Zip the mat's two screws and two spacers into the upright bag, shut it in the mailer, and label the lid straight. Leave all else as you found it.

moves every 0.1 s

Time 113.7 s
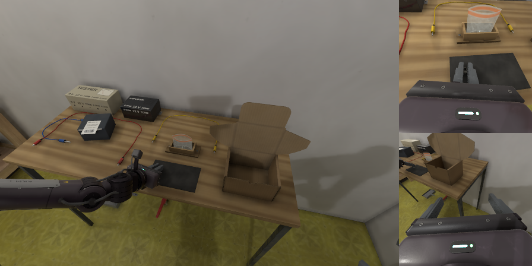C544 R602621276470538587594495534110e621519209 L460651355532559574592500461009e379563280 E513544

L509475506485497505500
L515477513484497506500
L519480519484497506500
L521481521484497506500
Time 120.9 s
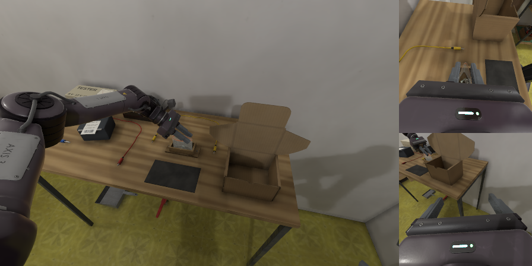C544 R602621276470538587594495534110e620519209 L490636379575564483477500403025e419558316 E513544

L499499499500500500493
L499499499500500500493
L499499499500500500493
L499499499500500500495
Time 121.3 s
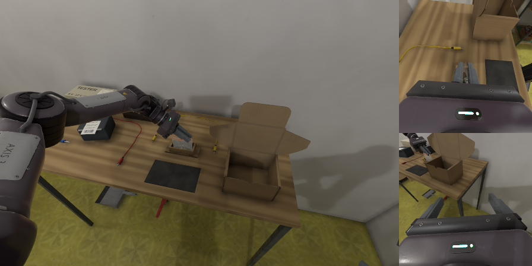C544 R602621276470538587594495534110e620519209 L490636379575564483477500403011e419558316 E513544

L499499499500500500496
hold
L499499499500500500497
hold
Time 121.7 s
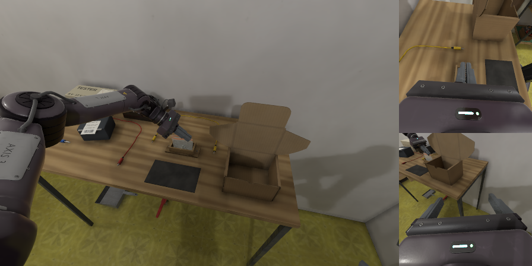C544 R602621276470538587594495534110e620519209 L490636379575564483477500403002e419558316 E513544

hold
hold
L500499498500500500524
hold
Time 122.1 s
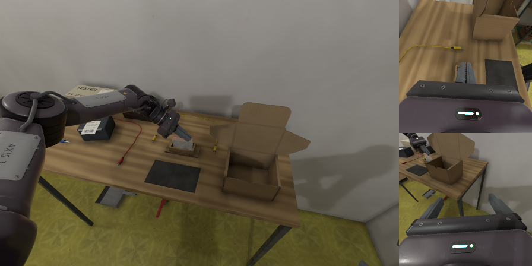C544 R602621276470538587594495534110e620519209 L490636379574564483477500403002e419557316 E513544

hold
hold
L499500499
hold
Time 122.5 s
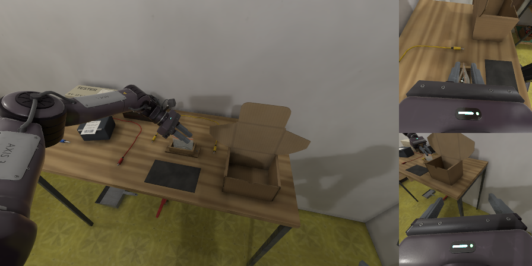C544 R602621276470538587594495534110e620519209 L490636379574564483477500403026e419557316 E513544

L497500499
L488499502501500501500
L480499504501500503500
L484499502
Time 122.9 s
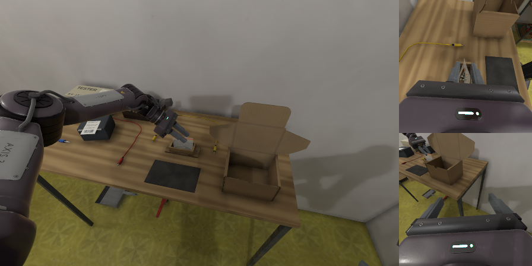C544 R602621276470538587594495534110e620519209 L486636380573566483477500403026e419556316 E513544

hold
L499499499
L500499499500500500493
hold
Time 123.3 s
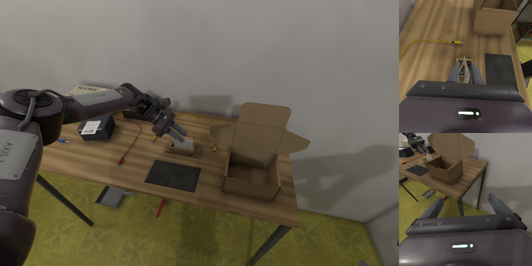C544 R602621276470538587594495534110e620519209 L484636380573567483477500403026e419556316 E513544

hold
hold
hold
L499499499500500500493
